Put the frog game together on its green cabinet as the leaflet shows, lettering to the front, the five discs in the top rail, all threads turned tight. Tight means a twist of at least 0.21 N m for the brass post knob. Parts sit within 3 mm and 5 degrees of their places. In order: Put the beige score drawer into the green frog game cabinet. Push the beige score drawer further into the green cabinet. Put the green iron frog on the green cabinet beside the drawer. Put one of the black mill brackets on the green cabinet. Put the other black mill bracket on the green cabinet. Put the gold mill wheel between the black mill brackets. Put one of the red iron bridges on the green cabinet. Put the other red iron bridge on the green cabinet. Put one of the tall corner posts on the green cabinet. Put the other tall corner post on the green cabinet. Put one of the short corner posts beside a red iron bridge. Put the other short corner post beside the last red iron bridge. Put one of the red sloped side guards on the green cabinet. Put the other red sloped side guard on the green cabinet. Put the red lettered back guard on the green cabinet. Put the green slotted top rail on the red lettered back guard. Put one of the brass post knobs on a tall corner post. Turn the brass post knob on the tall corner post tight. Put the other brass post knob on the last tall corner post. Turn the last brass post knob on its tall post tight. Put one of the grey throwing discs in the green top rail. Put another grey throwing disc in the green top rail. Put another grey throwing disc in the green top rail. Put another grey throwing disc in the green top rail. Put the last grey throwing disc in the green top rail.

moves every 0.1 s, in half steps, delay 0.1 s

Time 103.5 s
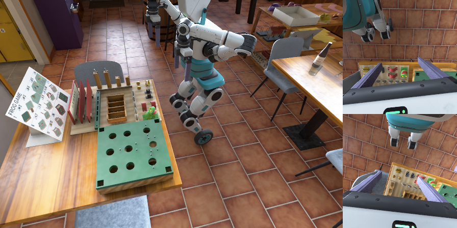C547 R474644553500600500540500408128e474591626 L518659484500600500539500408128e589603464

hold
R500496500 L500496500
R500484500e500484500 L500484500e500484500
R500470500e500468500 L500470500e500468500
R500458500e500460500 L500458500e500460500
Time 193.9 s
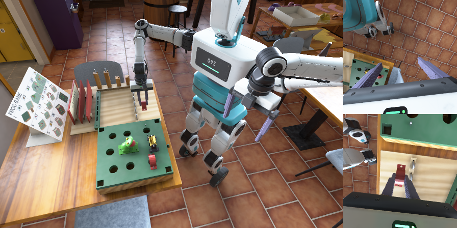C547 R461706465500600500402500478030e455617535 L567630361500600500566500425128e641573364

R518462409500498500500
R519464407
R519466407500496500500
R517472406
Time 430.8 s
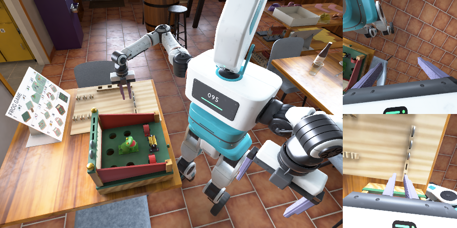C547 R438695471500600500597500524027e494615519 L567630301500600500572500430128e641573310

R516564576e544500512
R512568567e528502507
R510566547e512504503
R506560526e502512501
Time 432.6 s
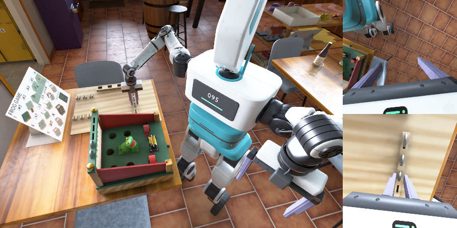C547 R441725486500600500597500524027e496618519 L567630301500600500572500430128e641573310

hold
R500500500
R500500500500502500473
hold
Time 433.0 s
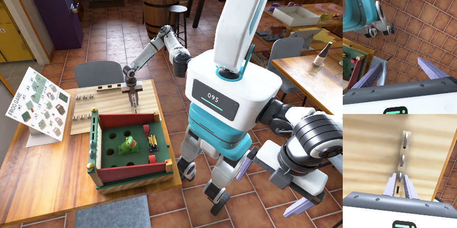C547 R441726486500600500597500523027e496618519 L567630301500600500572500430128e641573310

R500500500500500500500
hold
hold
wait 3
R500486500
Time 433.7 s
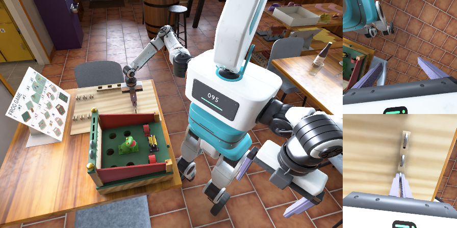C547 R441726486500600500597500523006e496618519 L567630301500600500572500430128e641573310

R501470498e514496504
R499450490e519496504
R495432481e519494504
R492422463e504494500
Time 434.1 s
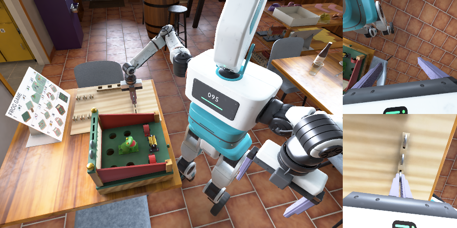C547 R441717485500600500597500523006e499616520 L567630301500600500572500430128e641573310

R489420443
R487424430
R484428424
R483434418498498499500
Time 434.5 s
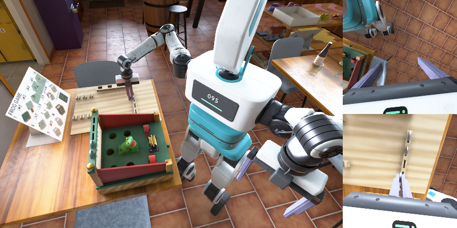C547 R438700472500600500597500523006e493615518 L567630301500600500572500430128e641574311

R482438416
R480442415e427516470
R479444412
R478448411500500500500
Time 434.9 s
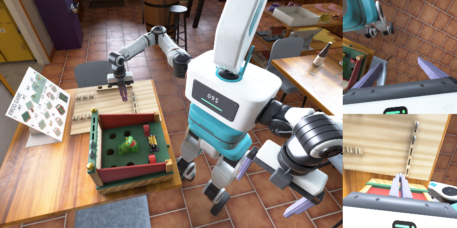C547 R434686453500600500597500524006e478618512 L567630301500600500572500430128e641573310

R480452410
R477452408
R477454408
R478458406
